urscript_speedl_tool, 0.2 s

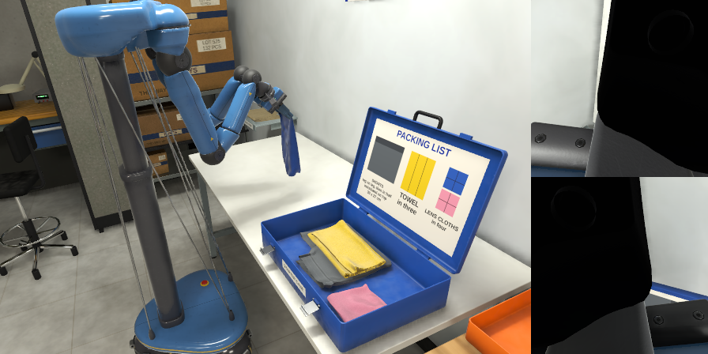R 66 434 1485, 61 75 24, 70 -66 28, 2. L 25 434 1592, 62 75 24, -70 66 -28, 2. Base. Camera 850, -3 43 90, 100 7 0

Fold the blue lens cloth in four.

speedl(in_tool([0.000, 0.000, 0.000, 0.00, 0.00, 0.00]), a=5) # right
rq_move(247) # right
speedl(in_tool([0.000, 0.000, 0.000, 0.00, 0.00, 0.00]), a=5) # left
rq_move(246) # left
set_base([0.001, 0.033, 0.00])
